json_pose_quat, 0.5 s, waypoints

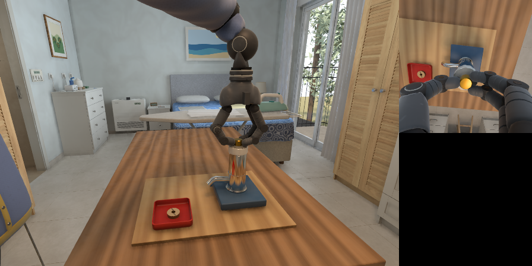R 837 88 995, 0 1 -100, 99 13 0, 15, tips 0 -21 158, 15 17 159, -15 16 159. Base. Camera 699 -468 1197, 5 96 -28, 100 -5 -1
{"arm": {"position": [0.837, 0.088, 0.995], "rotation": [0.002, -0.659, -0.753, -0.004], "gripper": 0.015, "thumb": [0.000, -0.021, 0.158], "index": [0.015, 0.017, 0.159], "middle": [-0.015, 0.016, 0.159]}, "base": [0.000, 0.000, 0.000]}

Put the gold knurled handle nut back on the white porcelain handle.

{"arm": {"position": [0.838, 0.088, 0.994], "rotation": [0.003, -0.652, -0.758, 0.001], "gripper": 0.019, "thumb": [0.000, -0.024, 0.159], "index": [0.015, 0.020, 0.159], "middle": [-0.015, 0.019, 0.159]}}
